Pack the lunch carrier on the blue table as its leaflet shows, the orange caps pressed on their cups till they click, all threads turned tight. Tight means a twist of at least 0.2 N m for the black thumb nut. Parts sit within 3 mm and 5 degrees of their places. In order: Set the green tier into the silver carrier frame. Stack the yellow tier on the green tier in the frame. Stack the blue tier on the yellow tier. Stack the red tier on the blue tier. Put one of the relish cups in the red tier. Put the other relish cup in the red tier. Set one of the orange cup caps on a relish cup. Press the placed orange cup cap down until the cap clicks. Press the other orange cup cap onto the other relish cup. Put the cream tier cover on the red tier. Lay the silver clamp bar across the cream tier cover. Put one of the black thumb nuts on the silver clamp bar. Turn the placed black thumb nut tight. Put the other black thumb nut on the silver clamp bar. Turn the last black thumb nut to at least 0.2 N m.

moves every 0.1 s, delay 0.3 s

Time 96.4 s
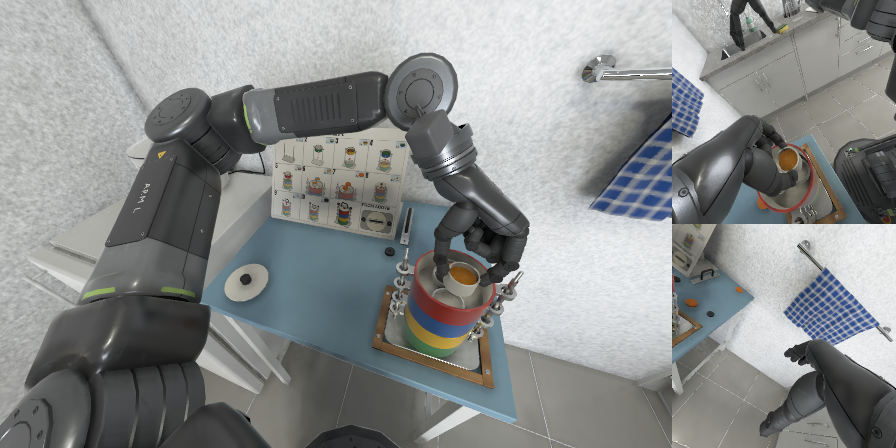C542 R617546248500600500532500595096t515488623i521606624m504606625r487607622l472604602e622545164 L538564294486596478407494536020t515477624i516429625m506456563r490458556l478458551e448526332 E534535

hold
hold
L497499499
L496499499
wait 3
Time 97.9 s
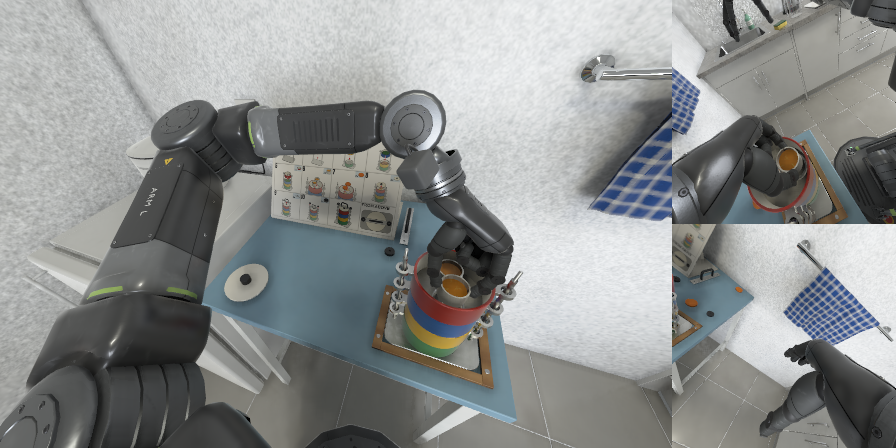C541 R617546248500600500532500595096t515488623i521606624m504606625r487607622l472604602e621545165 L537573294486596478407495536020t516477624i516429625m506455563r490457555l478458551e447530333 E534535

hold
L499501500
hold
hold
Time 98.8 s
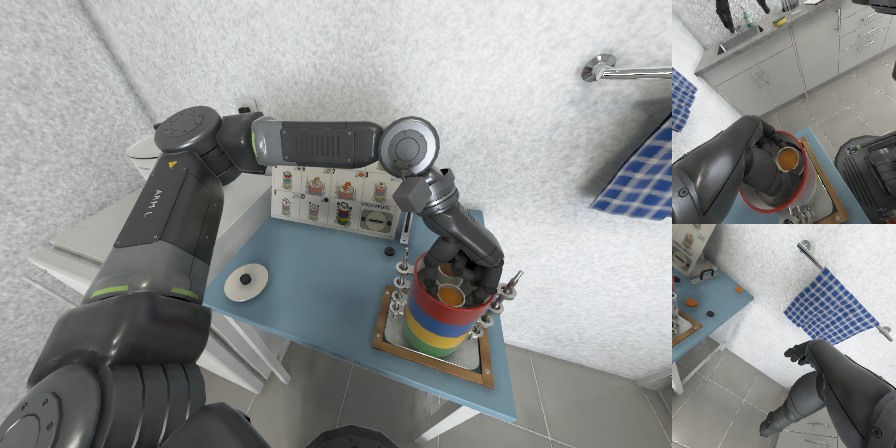C542 R617545248500600500532500595096t515488623i521606624m504606625r487607622l472604602e621545165 L537578294486597478407495536020t516477624i516429625m506455563r490457555l478458551e446532334 E534535

hold
hold
Lt500501500m500500501r500500501l500500501
Li500499500m500501505r500501504l500502504
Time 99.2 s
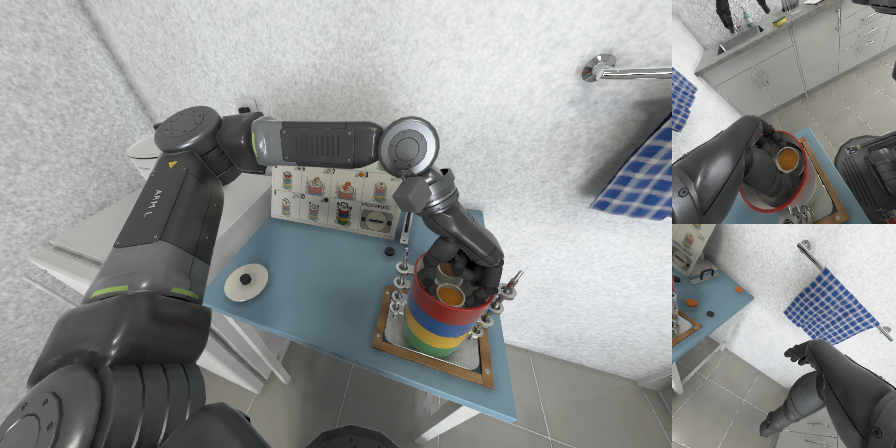C542 R617545248500600500532500595096t515488623i521606624m504606625r487607622l472604602e621545165 L537578294486597478407495536024t516480624i515427625m506455563r490457555l478458551e446532334 E534535

Lt499501500m500502507r500503505l501503504
Li500499500m500502508r500502506l500501503
L498497499t499503500i500497500m500500506r500501503l501502503
L498487499t500508500i500492500r500500502l501501503
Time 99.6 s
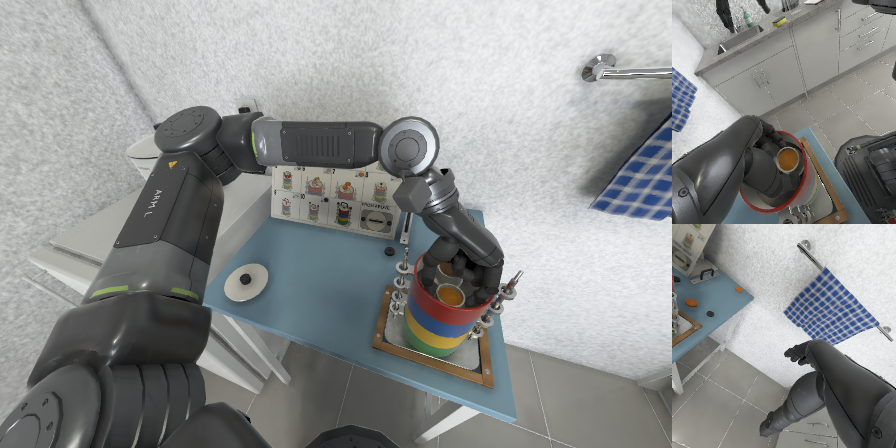C542 R617545248500600500532500595096t515488623i521606624m504606625r487607622l472604602e621545165 L537578294486597478407495536025t516481624i515426625m506456566r490458558l478459553e446532334 E534535

L499474501t500507500m500500502r500500502l501501503
L502462506501502499500i500494500m500500501r500500502
L504460513502506498500r500500502l500500502e509487496
L510476528505513496500r500500502e516498500
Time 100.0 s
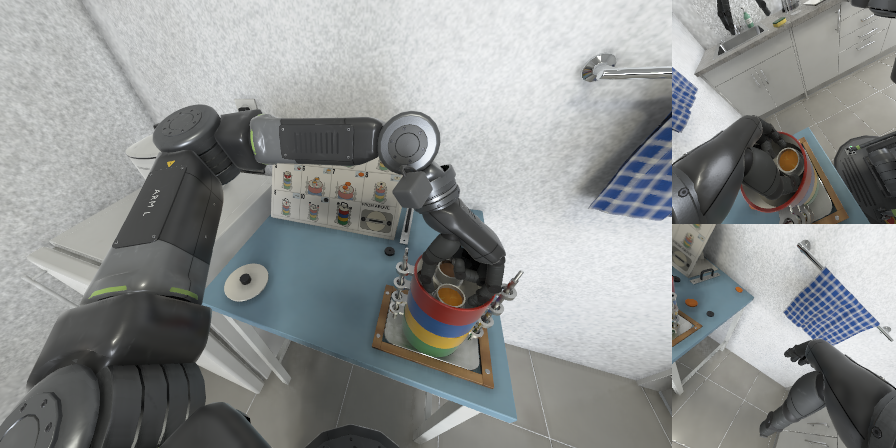C542 R617545248500600500532500595096t515488623i521606624m504606625r487607622l472604602e621545165 L537575294486597478407495536032t515486624i515421625m506456573r490460563l479462557e446531334 E534535

L515496542508519494500e521509504
L519511551508522493500l500499501e526519506
Re499498498 L519516552508522492500e526519505
L516525547507520492500i500501500e522521504
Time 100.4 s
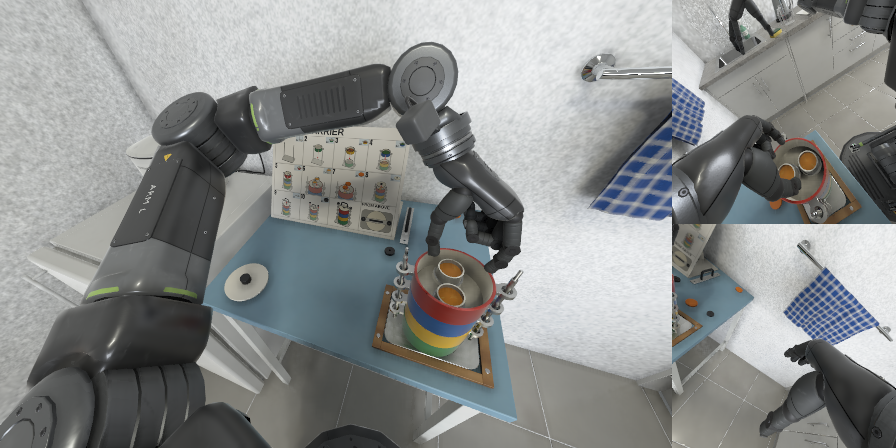C542 R617545248500600500532500595096t515488623i521606624m504606625r487607622l472604602e622545165 L540563302488598484411497546037t515489624i515417625m506456574r490460565l479462559e449528333 E534535

L514532541507518492500
L510543531505514494500
L506551520503509496500
L503555511e501528503
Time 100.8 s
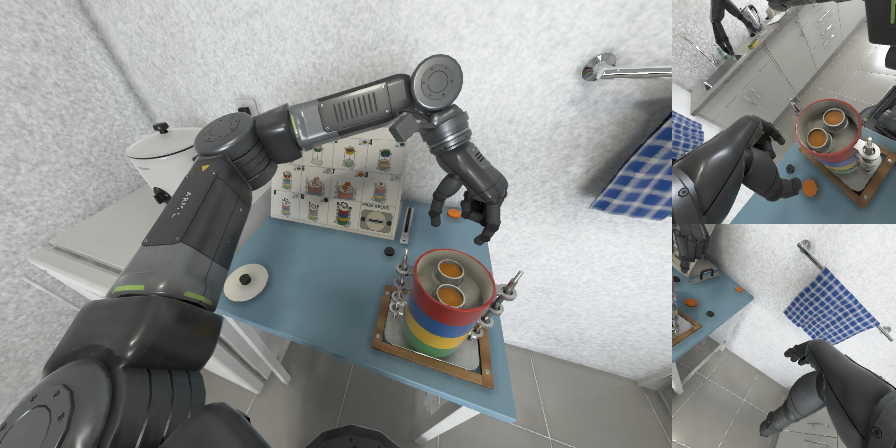C542 R617546248500600500532500595096t515488623i521606624m504606625r487607622l472604602e621545164 L548571322495600496428499569037t515489624i515417625m506456574r490460566l478461560e458535335 E534535

L500553504501502498500e499525503
L499543500e498520502
L498532499e499515501
L499517500e500508500
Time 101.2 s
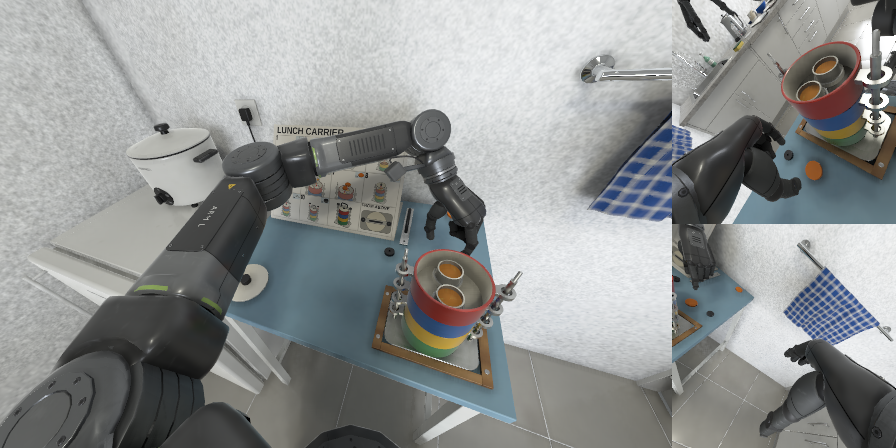C542 R617546248500600500532500595096t515488623i521606624m504606625r487607622l472604602e621544164 L551592329499600499436500577037t515489624i515418625m506456574r490460566l478461560e463547336 E534535

hold
L499500500
hold
hold
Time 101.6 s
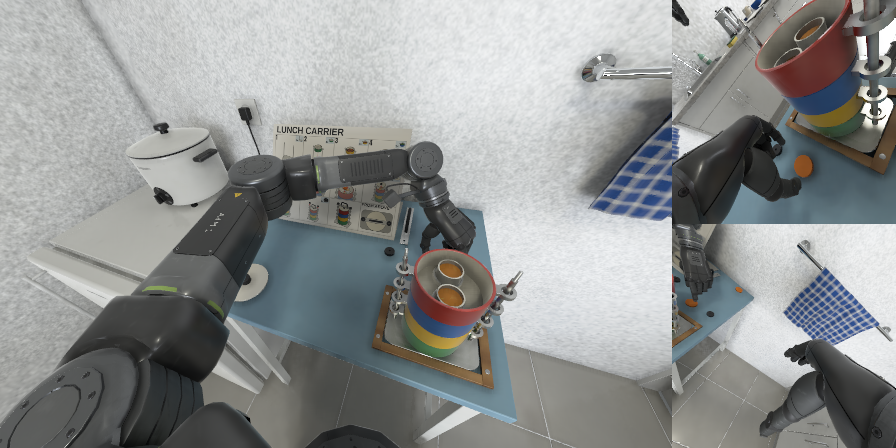C542 R617545248500600500532500595096t515488623i521606624m504606625r487607622l472604602e621544164 L551603329500600500436500577037t515489624i515418625m506456574r490460566l478461560e462553337 E534535

L499510499
L499521499500499500500
L499528499
L499525500
L499521500
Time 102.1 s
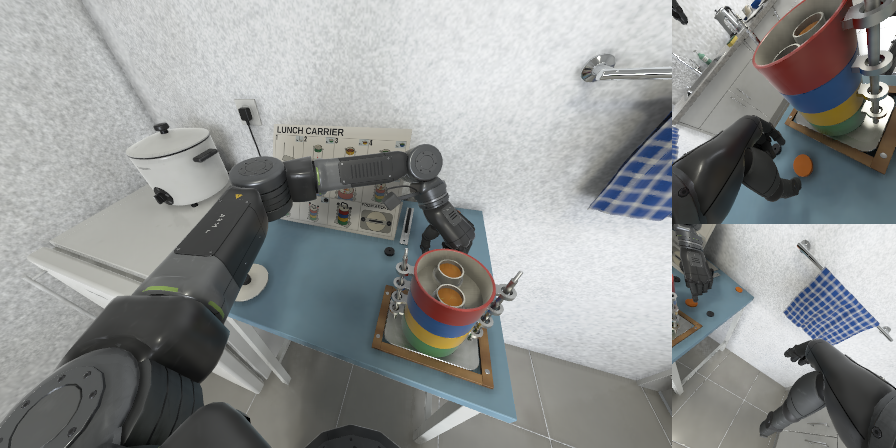C542 R617546248500600500532500595096t515488623i521606624m504606625r487607622l472604602e621545164 L551605329500600500436500577037t515489624i515418625m506456574r490460566l478461560e462553337 E534535

L499516500
hold
L499502499
hold
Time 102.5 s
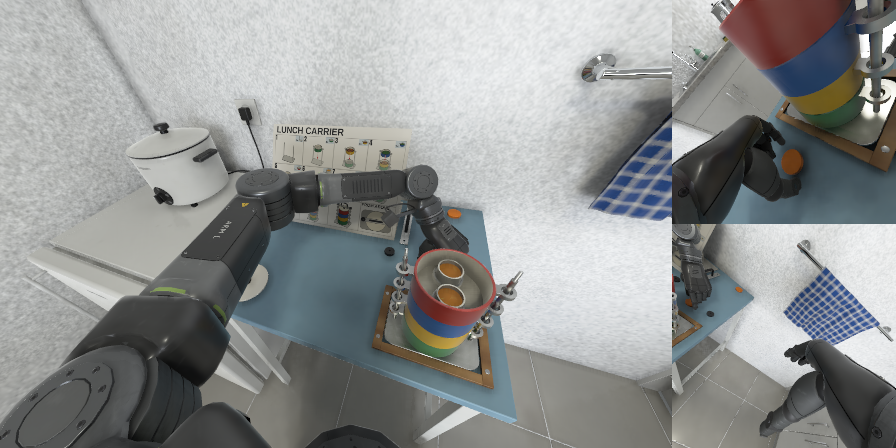C542 R617546248500600500532500595096t515488623i521606624m504606625r487607622l472604602e621544164 L551614329500600500436500576037t515489624i515418625m506456574r490460566l478461560e462559336 E534535

L498499500
hold
Lt500495500i500505500
hold
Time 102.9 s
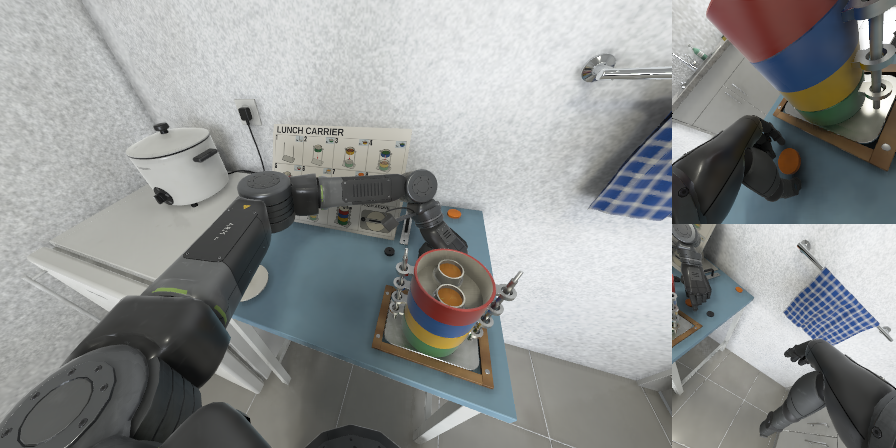C542 R617546248500600500532500595096t515488623i521606624m504606625r487607622l472604602e621544164 L551617329500600500436500577037t515489624i515418625m506456574r490460566l478461560e463560336 E534535

Li500505500
Lt500496500i500505500
Li500505500
Lt500496500i500505500
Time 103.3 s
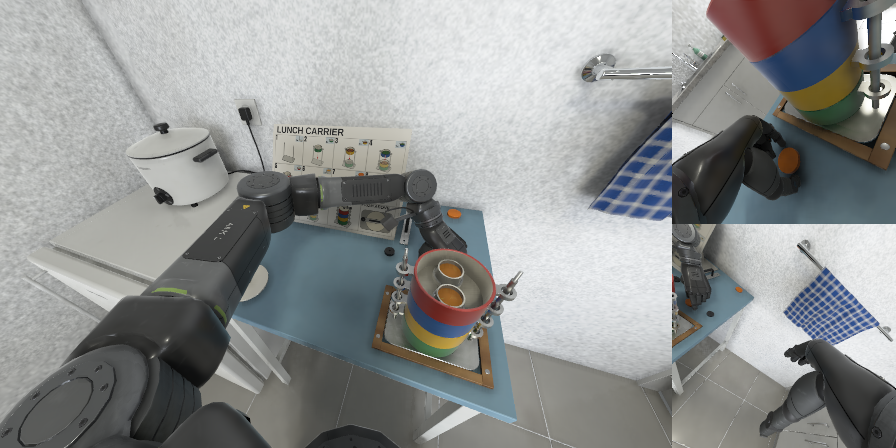C542 R617546248500600500532500595096t515488623i521606624m504606625r487607622l472604602e621545164 L551617329500600500436500577031t515485624i515422625m506456574r490460566l478461560e462560336 E534535

Lt500496500i500504500
Lt500496500i500504500
Lt500498500i500502500
Lt500492498i501508498m500500498r500500499l501500498
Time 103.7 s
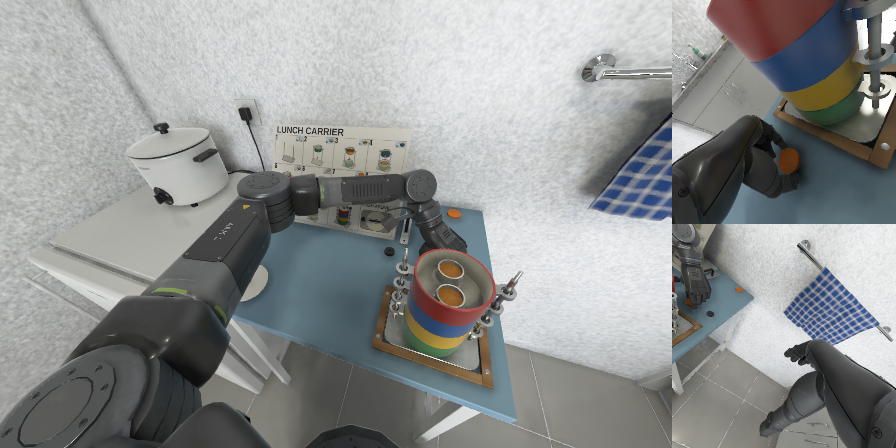C542 R617546248500600500532500595096t515488623i521606624m504606625r487607622l472604602e621545164 L551617329500600500436500577025t515482624i515427625m506456574r490460566l478461560e462560336 E534535

Lt501486497i502515496m500500497r500500497
Lt501484497i502517496m500500497l501500497
Lt501483496m500500497r500500497
Lm500500497r500500497l501500497
Lm500500497r500500497
Lt501484497m500500497r500500497l500500498
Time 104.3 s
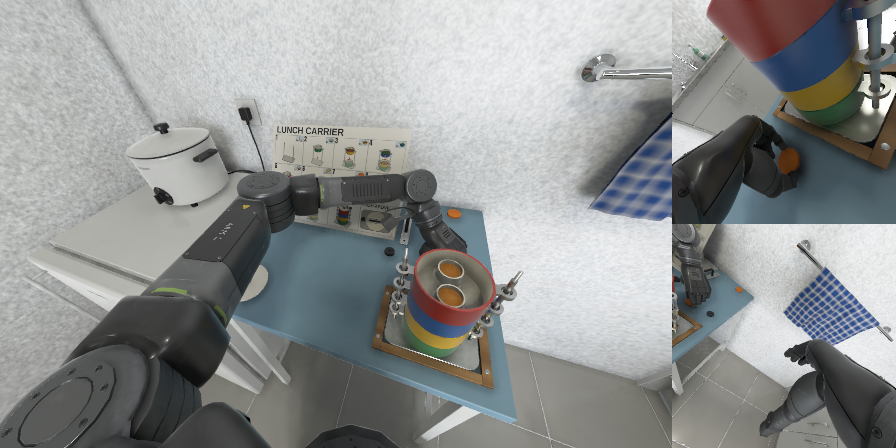C542 R617546248500600500532500595096t515488623i521606624m504606625r487607622l472604602e621545164 L551617329500600500436500577021t515479624i515430625m506456571r490460563l479461558e462560336 E534535

Li502517496m500500497r500499497l500500498
L499497499
L499487499m500500497r500499498l500499498e502491501
L499474500e501484501
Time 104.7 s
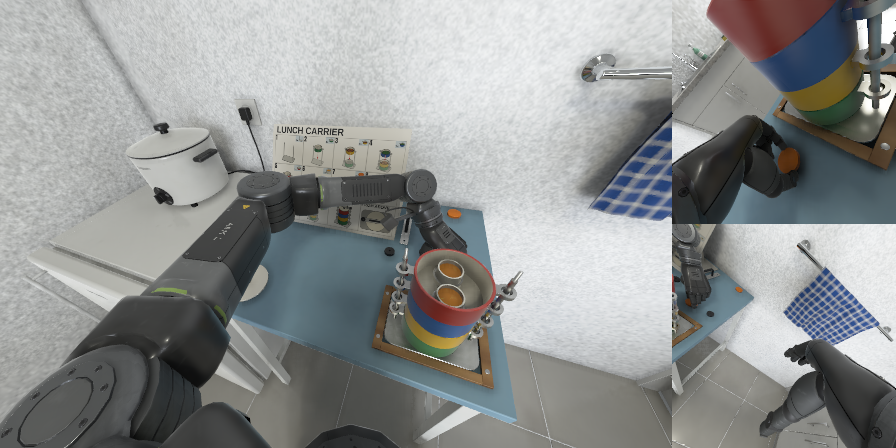C542 R617546248500600500532500595096t515488623i521606624m504606625r487607622l472604602e621544164 L551617329500600500436500577021t515479624i515430625m507456567r490460560l479461555e462560336 E534535

L499459501e500478501
L499450500i502516496m500499499r499499499l500499499e500476500
L499444499e502474499
L499441499e503473498
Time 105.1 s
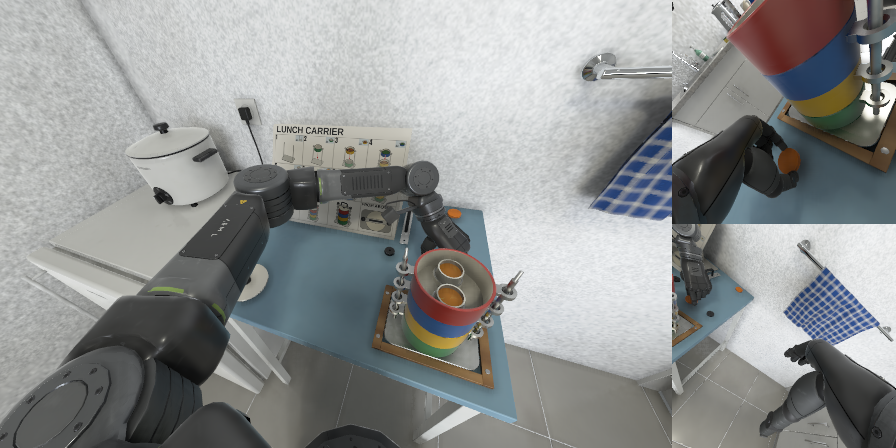C542 R617545248500600500532500595096t515488623i521606624m504606625r487607622l472604602e621544164 L551610329500600500436500577021t515479624i515430625m507456564r490459557l479460552e462557336 E534535

L498442498500499501500r500499499l500499499e503473497
L497442495500497501500e499473496
L493445487500492500500e491473497
L489448477500487500500e481471496
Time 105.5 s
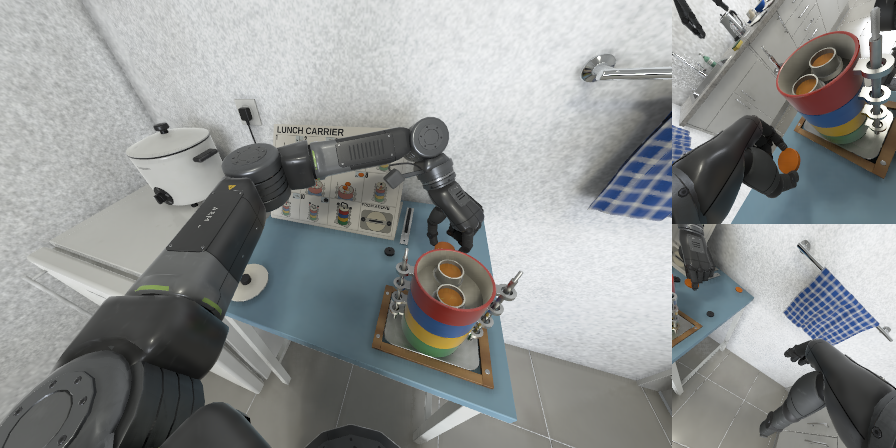C542 R617545248500600500532500595096t515488623i521606624m504606625r487607622l472604602e621544164 L551589329500600500436500576021t515479624i515430625m507455563r490458557l478459552e462547336 E534535

L485458467500480500500e470471495
L483465459500475500500
L481481455499472500500
L482493458499474500500
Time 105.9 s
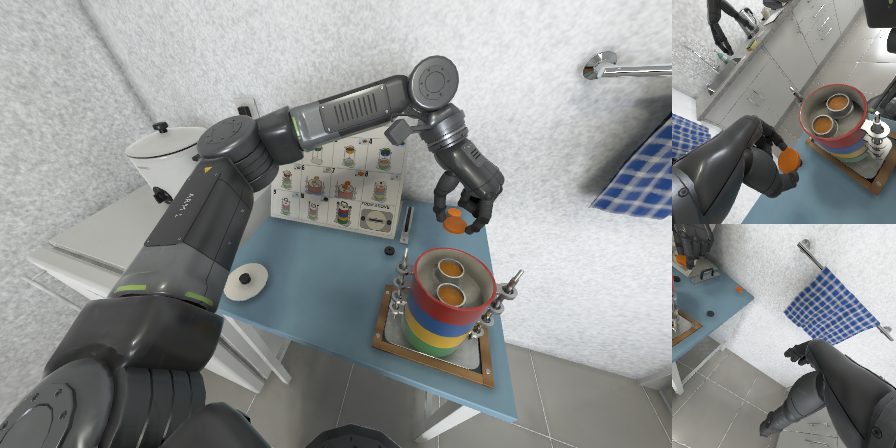C542 R617545248500600500532500595096t515488623i521606624m504606625r487607622l472604602e621545164 L548568323500600500426500568021t515479624i515430625m507455563r490458556l478458551e459537335 E534535

L488507472499482500500
L494516487500491500500e490497498
L498515497e496501500
hold
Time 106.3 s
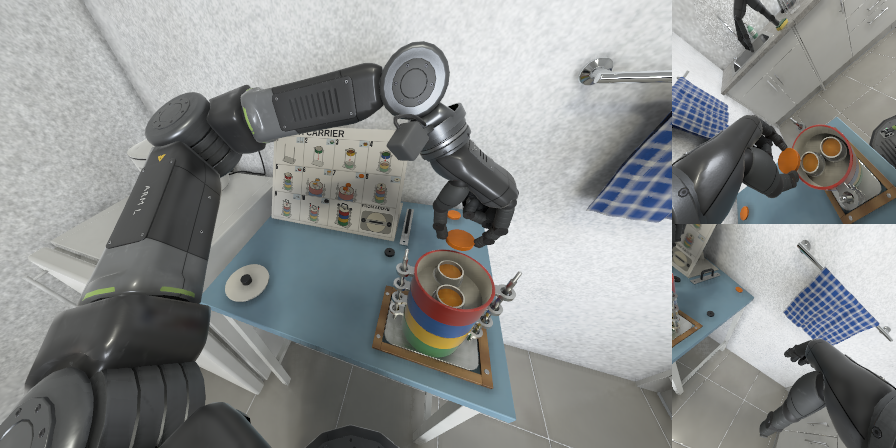C541 R617546249500600500532500595096t515488623i521606624m504606625r487607622l472604602e621545164 L543563308500600500408500539021t515479624i515430625m507455563r490458556l478458551e447527333 E534535

L498500500
hold
hold
hold
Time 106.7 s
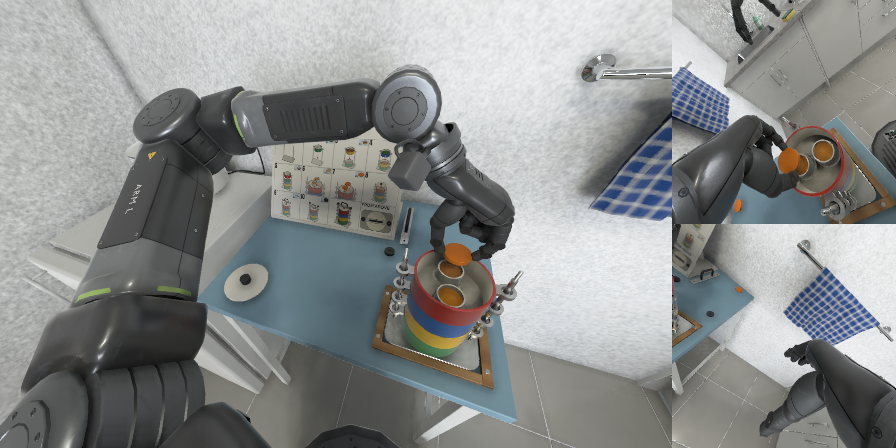C542 R617546248500600500532500595096t515488623i521606624m504606625r487607622l472604602e621545164 L542567305500600500406499534021t515479624i515430625m507455563r490458556l478458551e444526332 E534535

hold
L499507500
L499514500499500499500
L499516500
L499512500
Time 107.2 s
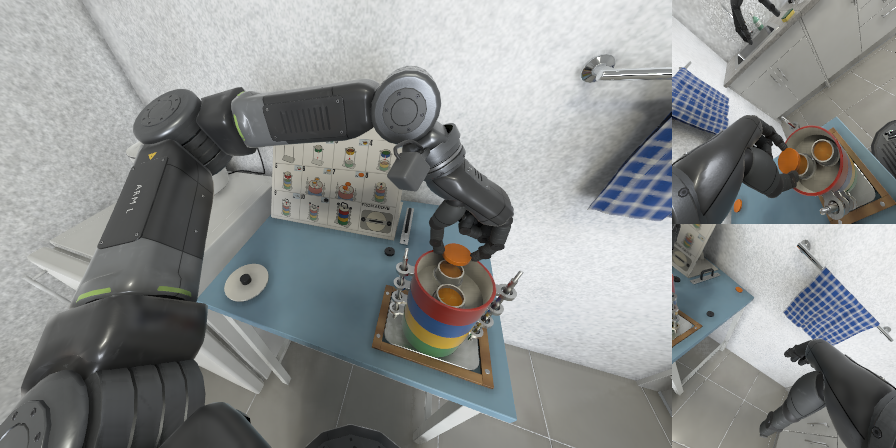C542 R617546248500600500532500595096t515488623i521606624m504606625r487607622l472604602e621545164 L541567305500600500406499534021t515479624i515430625m507455563r490458556l478458551e444526332 E534535

L498510499
L498509499
hold
hold
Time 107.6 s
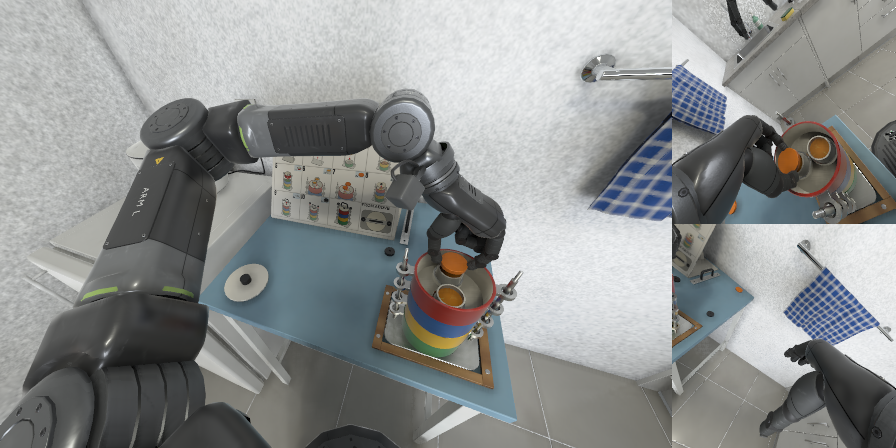C542 R617546248500600500532500595096t515488623i521606624m504606625r487607622l472604602e621545164 L542573305500600499406500534021t515479624i515430625m507455563r490458556l478458551e444529333 E534535

hold
Lt501487498i502512497r500499500
Lt500496499i500504499r500499500
Lt500501500i500499500r500501500
L499500500t500501500i500499500r500501500
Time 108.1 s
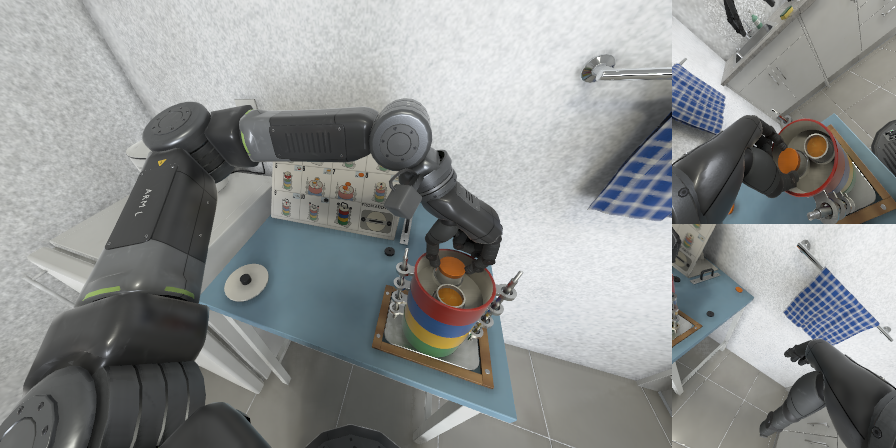C542 R617546248500600500532500595096t515488623i521606624m504606625r487607622l472604602e621545164 L542575305500600499406500534021t515479624i515430625m507455563r490458556l478458551e444530333 E534535

Lt500502500i500498500
Lt500502500i500498500
Lt500503500i500497500
Lt500502500i500497500m500501502r500500502l500501501
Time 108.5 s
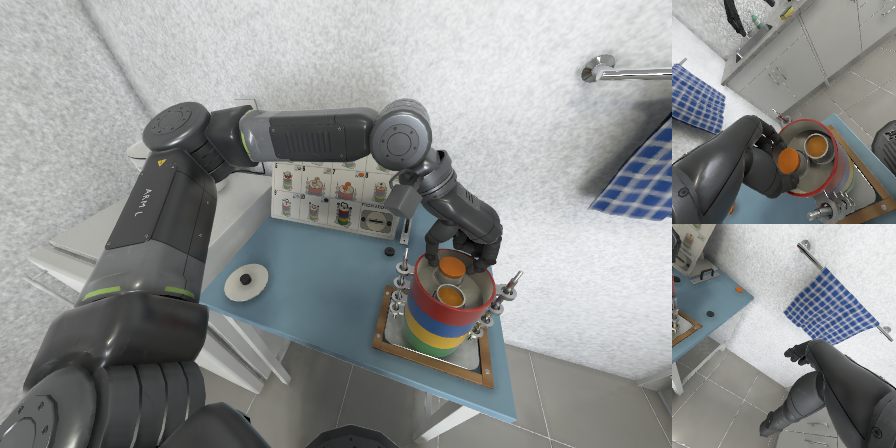C541 R617546248500600500532500595096t515488623i521606624m504606625r487607622l472604602e621545164 L542575305500600499406500534024t515481624i515428625m507455563r490458556l478458551e444530333 E534535

L498498499t501500500m500501506r500501504l500502504
L498495499t500499500m500502507r500503504l501503504
L498491500m500501507r500501506l501501505
L498489500m500500505
L498490500m500499504l500500503e499494498
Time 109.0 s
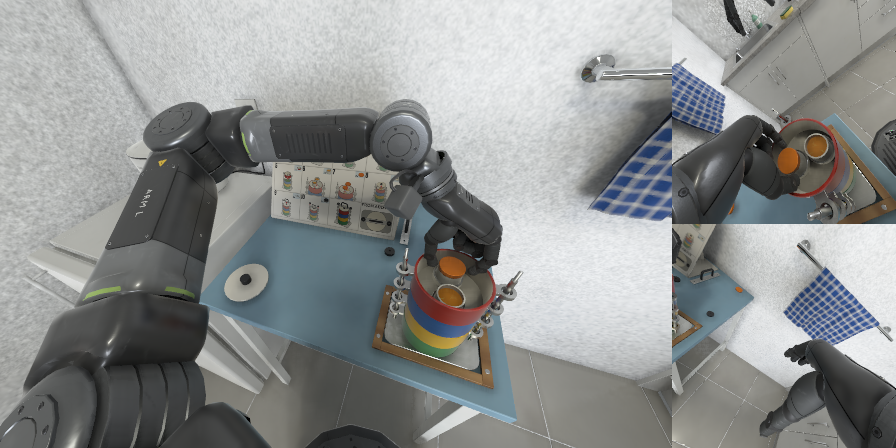C542 R617546248500600500532500595096t515488623i521606624m504606625r487607622l472604602e621545164 L542575305500600499406500534028t515484624i515425625m507456565r490458558l478459552e444530333 E534535

L498493499r500500502
Lr500500502l500500502
Lr500500502
Ll501500501
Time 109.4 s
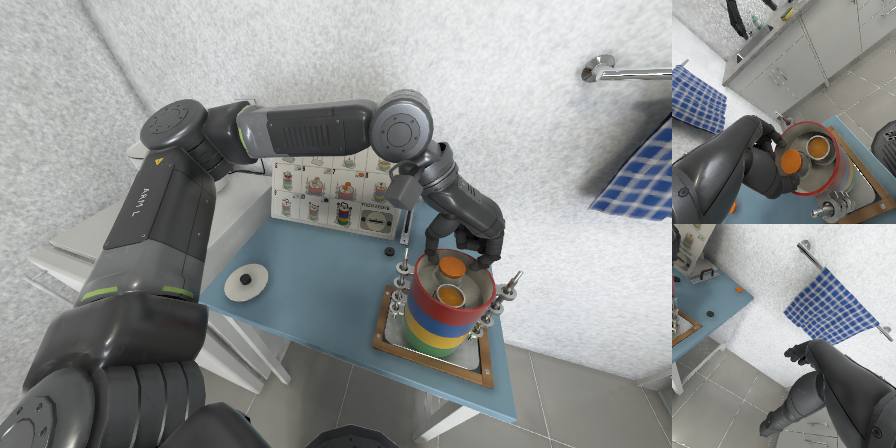C542 R617546248500600500532500595096t515488623i521606624m504606625r487607622l472604602e621545164 L541572305500600499406500534027t515483624i515424625m507457573r490460563l478460557e443529333 E534535

L499499500
Lt500494500i500506500
Lt500489500i500511500
Lt500488500i500512500
Lt500490500i500505500
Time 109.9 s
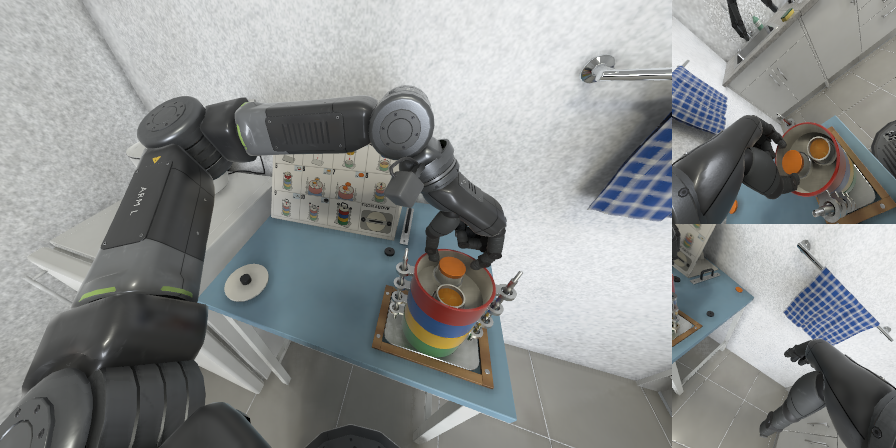C541 R617546248500600500532500595096t515488623i521606624m504606625r487607622l472604602e621545164 L541571305500600499406500534027t515483624i515424625m507456574r490460566l479461559e443528332 E534535

Lt500497500i501505500
Lt500497500i500503500
Lt500498499i500505499
Lt500491497i501510497m500500498r500500498l500500498
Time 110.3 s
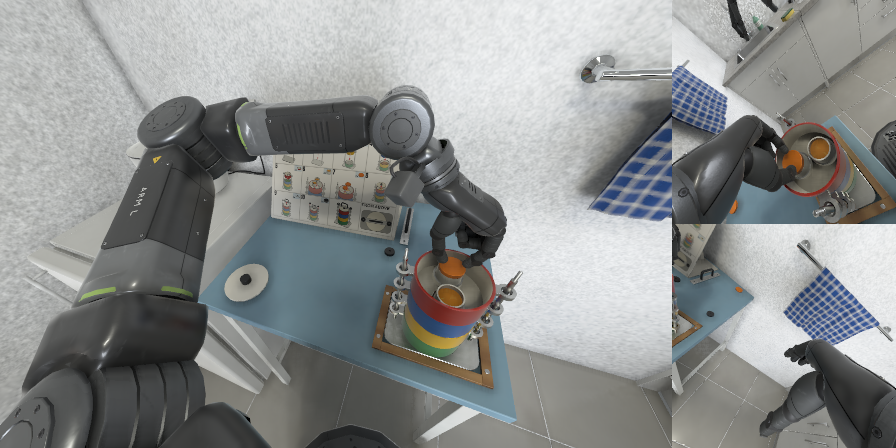C541 R617546248500600500532500595096t515488623i521606624m504606625r487607622l472604602e621545164 L541571305500600499406500534009t515470624i515435626m507456574r490460566l479461559e444528333 E534535

L498501500t500499500i500502500m499500500r500500501l500501500
L499504499t500496499i500504499m500500499r500500499l500500499
L499506499t501493498i501507498m500500497r500500497l500499498
L499506500t500502501i500496501m500500501r500500501l500500501
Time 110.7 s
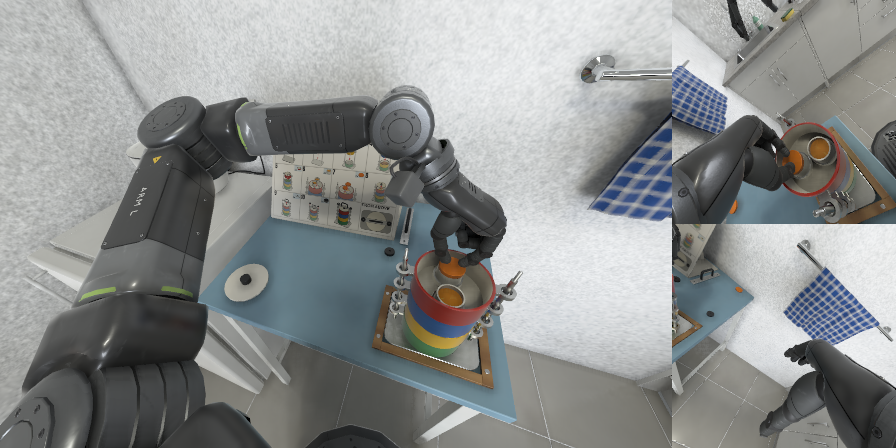C541 R617546248500600500532500595096t515488623i521606624m504606625r487607622l472604602e621545164 L541571305500600499406500534002t515466623i516442624m507456574r490460565l479461559e444528333 E534535

L498506500i499493502r500500502
L498508500t499508503i498490503m500500502r500500502l500500502
L498509500t499509503i498490503m500500501
Lt499510503i498489503
